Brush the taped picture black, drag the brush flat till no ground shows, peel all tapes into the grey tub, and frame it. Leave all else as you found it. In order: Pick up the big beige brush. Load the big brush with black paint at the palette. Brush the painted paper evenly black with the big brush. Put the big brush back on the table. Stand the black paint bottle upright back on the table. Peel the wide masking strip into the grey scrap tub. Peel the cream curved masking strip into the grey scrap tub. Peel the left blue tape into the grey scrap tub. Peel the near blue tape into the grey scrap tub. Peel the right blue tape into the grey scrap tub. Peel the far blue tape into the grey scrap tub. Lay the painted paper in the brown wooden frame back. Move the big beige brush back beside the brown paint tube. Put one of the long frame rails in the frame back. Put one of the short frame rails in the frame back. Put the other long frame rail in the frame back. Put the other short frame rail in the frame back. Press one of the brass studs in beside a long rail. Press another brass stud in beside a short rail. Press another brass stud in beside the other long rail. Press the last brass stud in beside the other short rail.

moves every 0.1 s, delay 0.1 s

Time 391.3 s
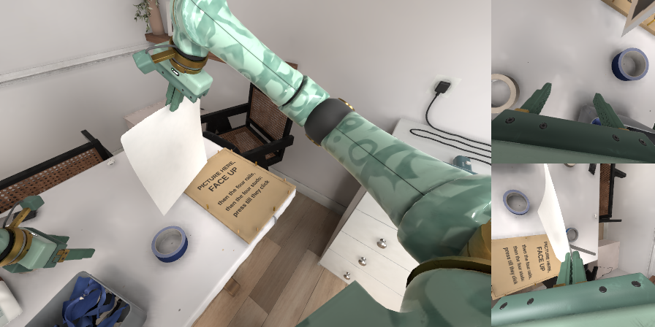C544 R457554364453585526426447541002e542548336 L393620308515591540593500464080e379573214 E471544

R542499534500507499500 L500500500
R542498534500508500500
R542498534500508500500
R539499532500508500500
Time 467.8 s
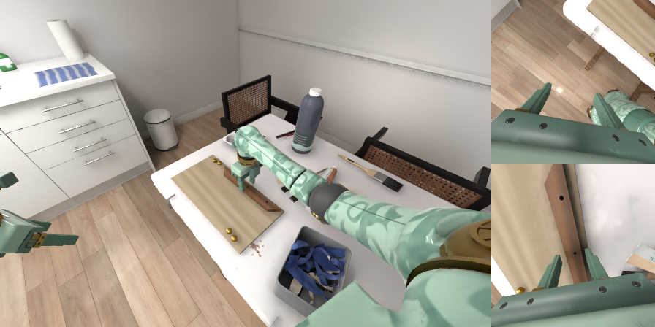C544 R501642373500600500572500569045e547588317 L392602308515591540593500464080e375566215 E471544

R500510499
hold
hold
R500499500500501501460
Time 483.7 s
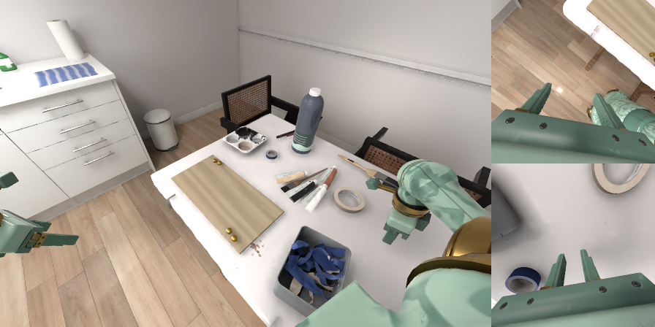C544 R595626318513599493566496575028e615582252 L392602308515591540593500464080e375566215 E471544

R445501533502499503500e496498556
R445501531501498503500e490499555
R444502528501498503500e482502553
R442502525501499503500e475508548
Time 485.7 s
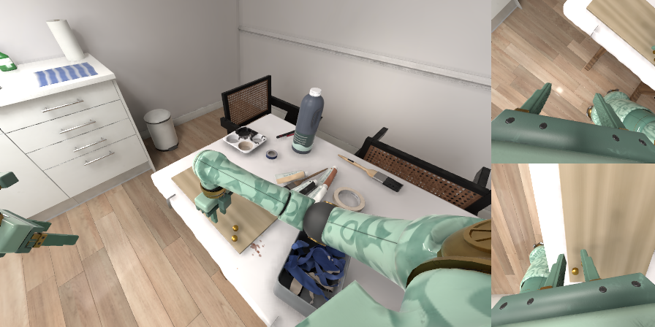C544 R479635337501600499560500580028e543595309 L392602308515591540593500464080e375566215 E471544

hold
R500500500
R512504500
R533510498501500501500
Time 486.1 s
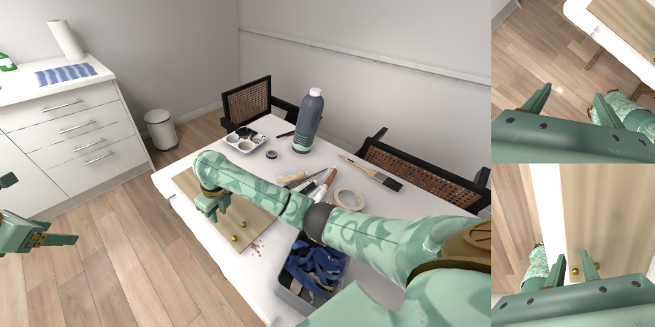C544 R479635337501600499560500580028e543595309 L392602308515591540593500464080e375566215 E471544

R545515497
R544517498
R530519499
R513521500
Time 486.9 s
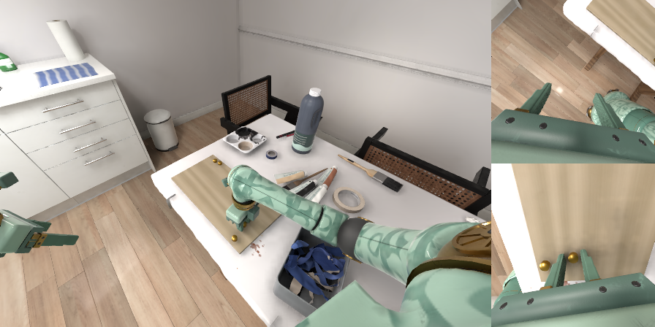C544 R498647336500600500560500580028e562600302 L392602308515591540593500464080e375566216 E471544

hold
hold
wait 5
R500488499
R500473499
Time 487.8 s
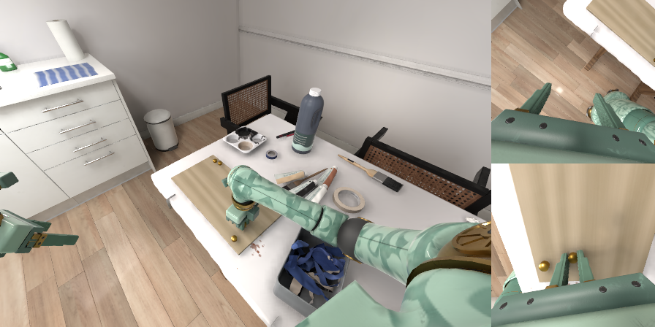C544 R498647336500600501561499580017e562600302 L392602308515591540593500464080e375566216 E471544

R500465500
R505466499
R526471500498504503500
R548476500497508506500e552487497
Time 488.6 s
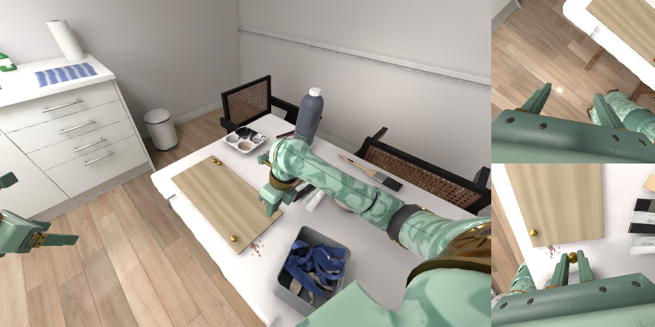C544 R523624334490599497571509570017e589589303 L392602308515591540593500464080e375566215 E471544

R561487482496511503500e554472461
R560489478496511502500e545477451
R559491474496511501500e534486442
R559493471496512500500e523493436
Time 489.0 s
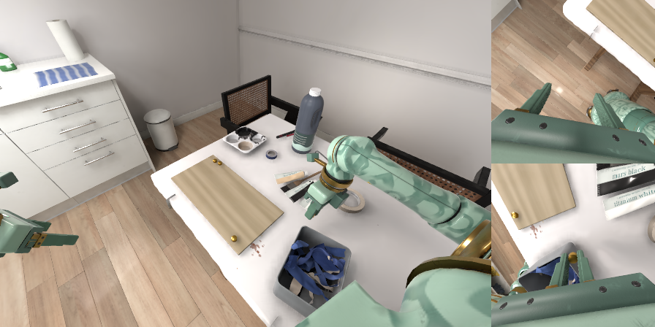C544 R549619327483598494581518556017e612579284 L392602308515591540593500464080e375566215 E471544

R557496468497512499500e513495434
R556498465497511499500e506495433
R554499462496511499500e499494435
R552501460497512498500e492493436
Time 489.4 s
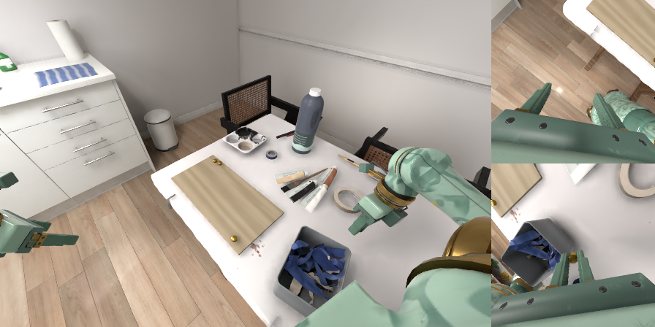C544 R574616313481598493589521541017e619577255 L392602308515591540593500464080e375566215 E471544

R551503457497512497500e485494438
R550504455497511497500e479496443
R548505454498511497500e475495449
R546506452498511497500e472496454
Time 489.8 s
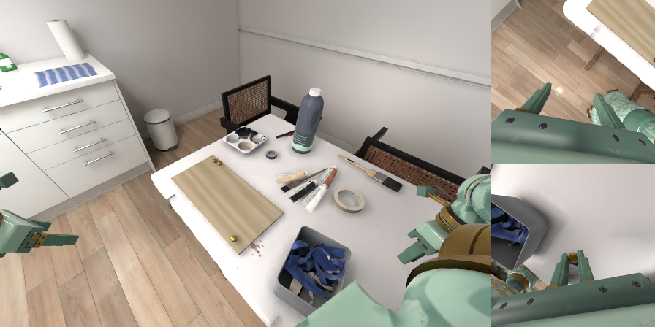C544 R596617295481598492595520524017e612575228 L392602308515591540593500464080e375566216 E471544

R544507450498511497500e468500460
R543508449498511496500e467503467
R542508448498511496500e468505474
R540509447499510496500e470507482
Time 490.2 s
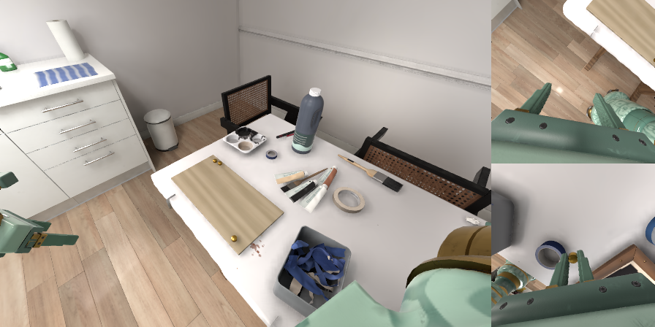C544 R617620271485599493599516505017e595576208 L392602308515591540593500464080e375566216 E471544

R539510446499510496500e472508486
R537511445499511496500e476510492
R536511444499511496500e479513497
R535511444499510496500e485514502
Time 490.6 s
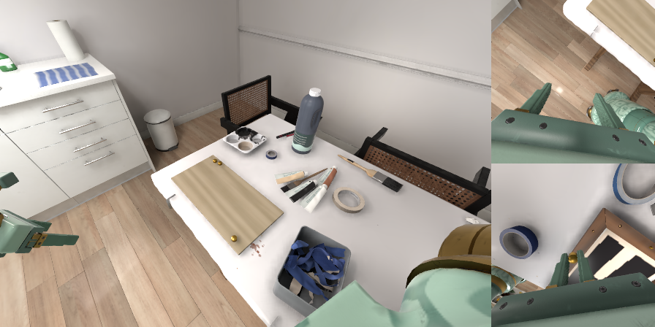C544 R632624251488599495599512492017e587579204 L392603308515591540593500464080e375566216 E471544

R534512443500510496500e491512505
R533512442500510496500e496509506
R532512442500510495500e503506507
R531512442500510496500e509502507
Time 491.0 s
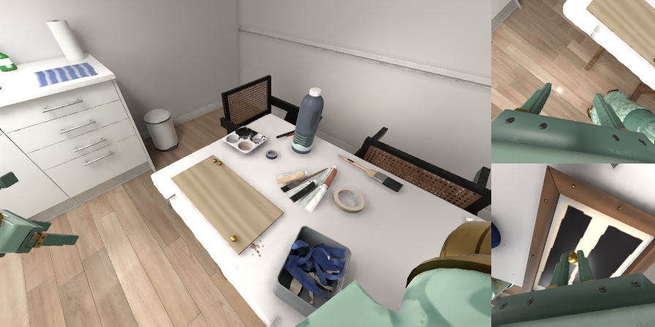C544 R647628226492600497597507477017e583583206 L392602308515591540593500464080e375566216 E471544

R530511441500510496500e515495505
R529511443500510496500e520489504
R526510445500510496500
R524510449500509497500
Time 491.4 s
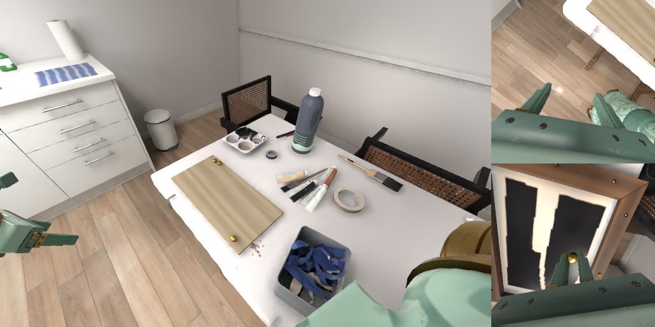C544 R662633198497600500592503461017e593578209 L392602308515591540593500464080e375566216 E471544

R517506463500506497500
R507502483
hold
hold
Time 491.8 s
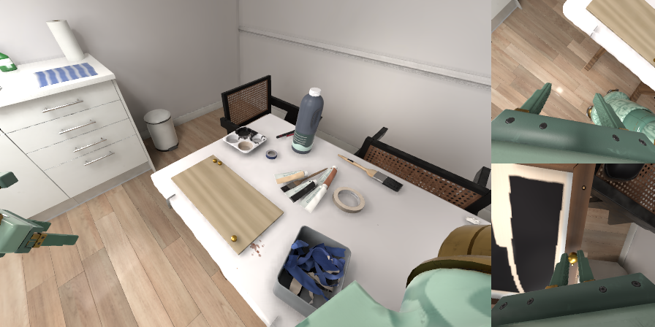C544 R668635186500600501589501455017e600573210 L392602308515591540593500464080e375566216 E471544

hold
hold
R491502491
R483503483
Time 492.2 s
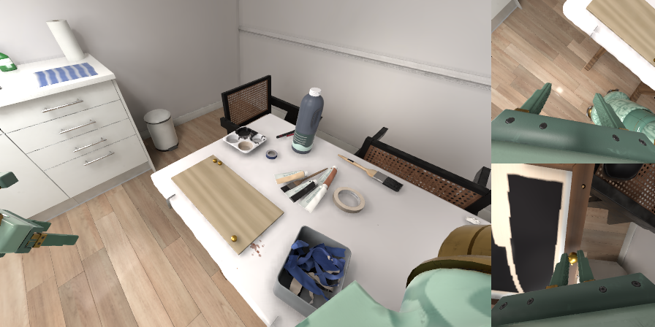C544 R667635185500600501589500455017e599573209 L392602308515591540593500464080e375566216 E471544

R487504487
R496506496
R500509500
R500510500
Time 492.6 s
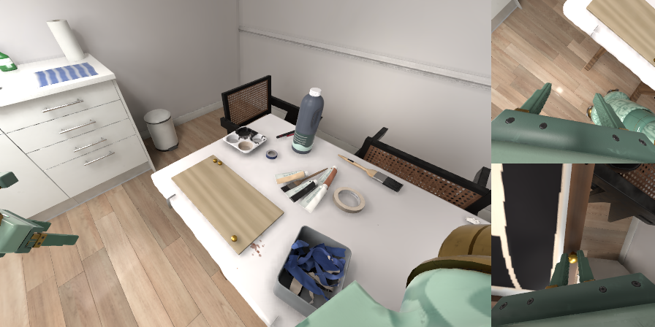C544 R663638181500600501589501455017e596574207 L392602308515591540593500464080e375566216 E471544

R500506500499500500500
hold
hold
R500501499500500500510
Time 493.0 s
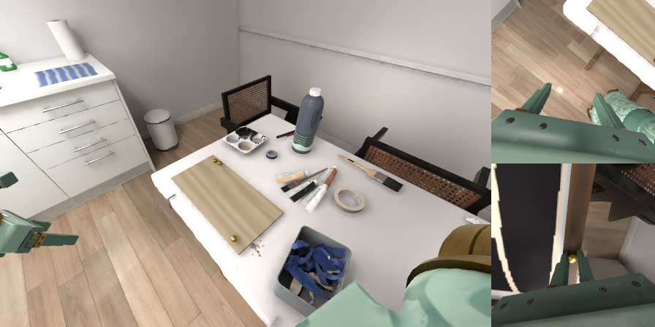C544 R663640181500600500589500455017e597574208 L392602308515591540593500464080e375566216 E471544

R500501499500500500509
hold
hold
R500498501
R500490501
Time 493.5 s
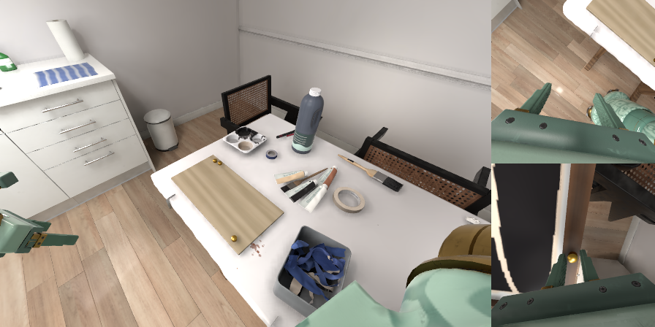C544 R663640181500600500589500455026e597574208 L392602308515591540593500464080e375566216 E471544

R500484500
R500488499
hold
hold
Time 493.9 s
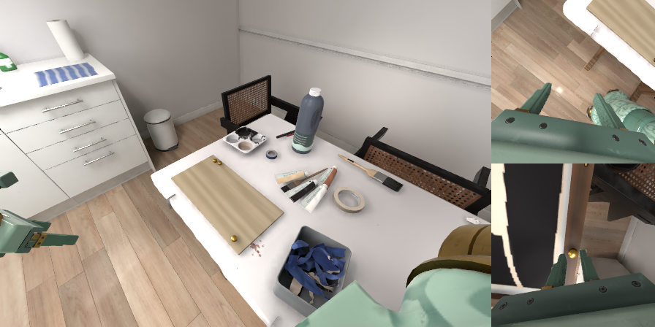C544 R663636181500600500589500455026e595574206 L392602308515591540593500464080e375566216 E471544

R501500500501500500474
hold
hold
hold
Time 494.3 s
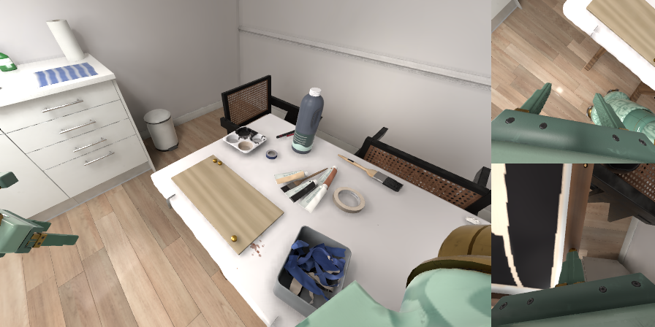C544 R663636181500600501589501455000e596573206 L392602308515591540593500464080e375566216 E471544

R500501500
R500505500
R500510500
R500513500
R499514500
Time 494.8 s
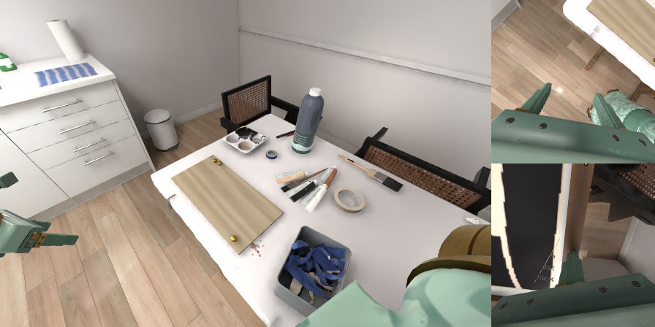C544 R663637181500600500589500455000e596573207 L392602308515591540593500464080e375566216 E471544

R499515501
R499514501500501501500
hold
hold
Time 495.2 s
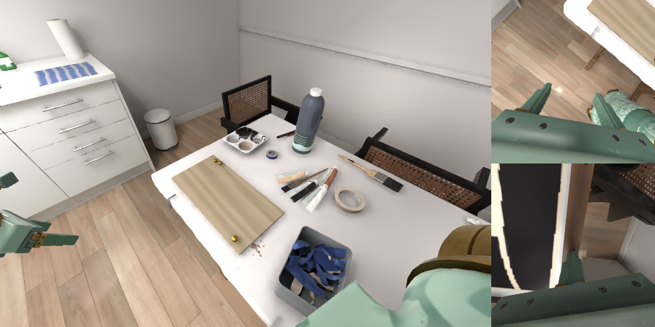C544 R664638180500600500589500455000e598573207 L393603308515591539593500464080e376566215 E471544

R499515501
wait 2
R499505501
R499495501e495504499
R500485501
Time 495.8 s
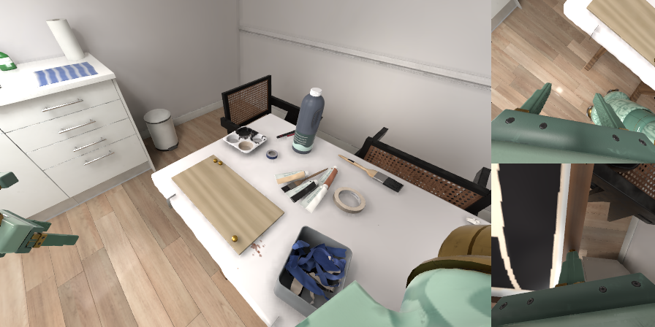C544 R663638181500600500589500454000e597573207 L393603308515591539593500464080e376566215 E471544

R498479504500499500510
R491482524499496500509
R484489547498492500504
R479492558497490500500
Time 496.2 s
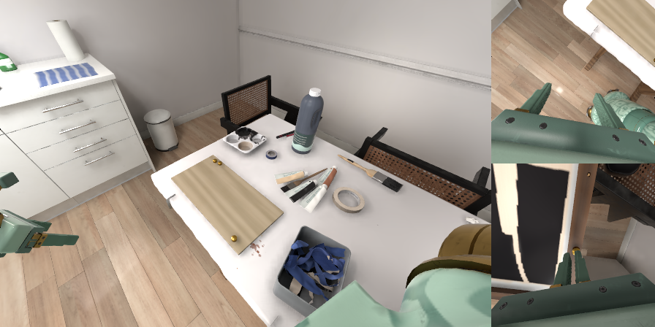C544 R661631186500600499590500457008e592576206 L392603308515591540593500464080e375566216 E471544

R477492559498490501511e477519502
R477492559499490502500e485512502
R477492558499489502507e491505500
R476492558499489503500e496500498
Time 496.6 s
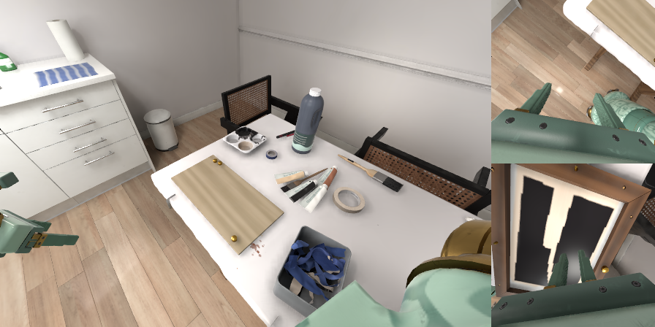C544 R652627211501600495596498470021e581584205 L392602308515591540593500464080e375566216 E471544

R475491558499489503500e502496497
R473491557499488503500e508492497
R472491557499487504500e515489499
R471490556499487504500e522486501
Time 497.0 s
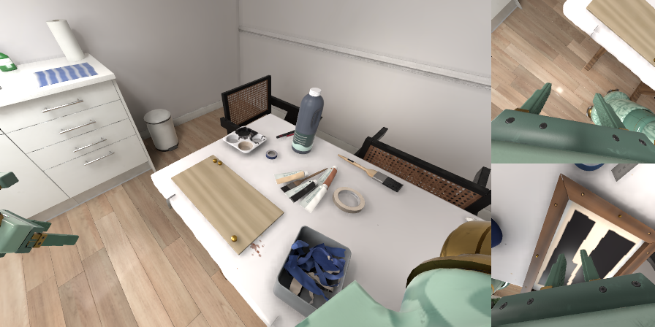C544 R641623236499600492599500487028e581583204 L392602308515591540593500464080e375566216 E471544

R470490555500487504500e527485505
R469491554500486504500e531486510
R467491554500486505500e535486515
R464491553500486505500e537488523
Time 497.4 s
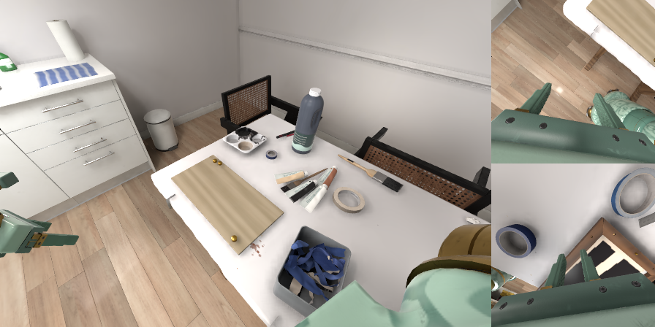C544 R628619261496599490600504508028e592577206 L392603308515591540593500464080e375566216 E471544

R463491551501485505500e537489529
R461491550501484505500e536492535
R459491549501484505500e534495543
R456492547502483505500e530496548
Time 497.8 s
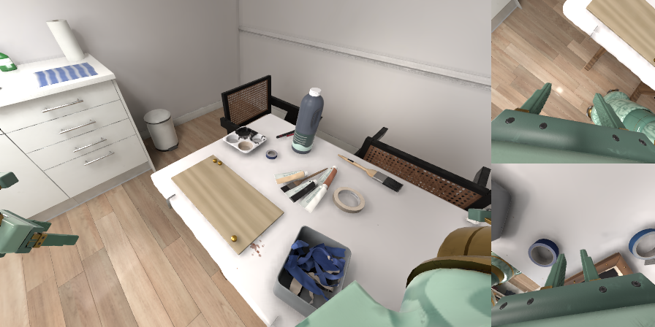C544 R612615283493599488595511530028e608572219 L392602308515591540593500464080e375566216 E471544

R454494545502483505500e524501552
R452495542503483505500
R449496539503483505500
R447497536503482504500e506506560
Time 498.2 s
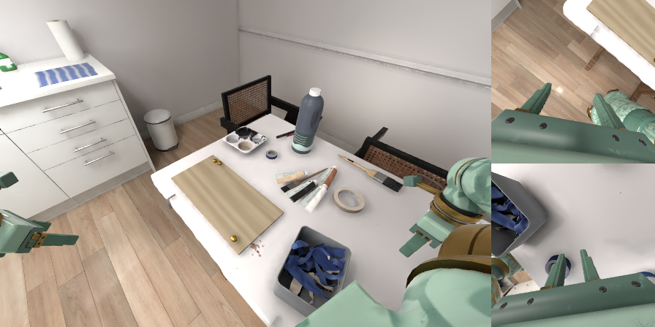C544 R589613305489599489581516556028e621571248 L392602308515591539593500464080e375566215 E471544

R445499533504482504500e499507561
R443501530505482504500e495504560
R442503525504482503500e490502560
R441505521504483503500e484502558
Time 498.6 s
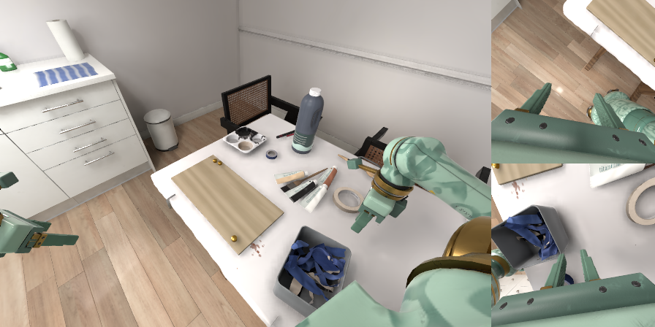C544 R568613318487599490564516575028e621573269 L392602308515591539593500464080e375566215 E471544

R442506517505484502500e477505554
R441508514505484501500e466515549
R439510511504484501500e455526542
R438512507504484500500e447532534
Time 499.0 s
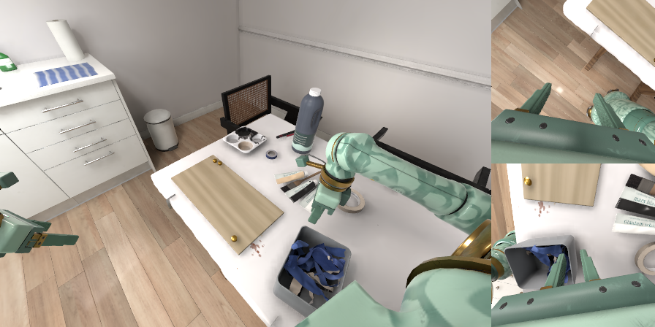C544 R543617326488599492543512589028e610575294 L392603308515591539593500464080e375566216 E471544

R438513504504484500500e442532527
R438515501504485499500e440529520
R439516498504486498500e438525513
R440517495504487497500e437521507
